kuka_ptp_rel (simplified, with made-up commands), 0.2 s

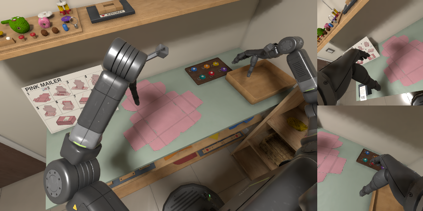R joints 24 66 8 82 77 -78 6, 468 -546 1074, 8 31 -95, 99 -17 3, 96, tips 15 -12 123, 21 106 124, 4 106 125, -13 107 122, -28 104 102. L joints 91 19 -49 95 54 -115 55, 500 79 1251, 0 0 -100, -100 0 0, 96, tips 15 12 123, 21 -106 124, 4 -106 125, -13 -107 122, -28 -104 102. Torso joints 354. Base. Camera 136 167 1640, 52 -29 -80, -53 -85 -4

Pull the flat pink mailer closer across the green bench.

R: PTP_REL {A1 6.25, A2 -8.56, A3 -7.12, A4 -2.17, A5 -8.04, A6 -0.08, A7 -0.71}
L: PTP_REL {A1 0.18, A2 -0.08, A3 0.04, A4 -0.14, A5 0.05, A6 -0.08, A7 -0.05}
SET_torso({t1 -1.2})
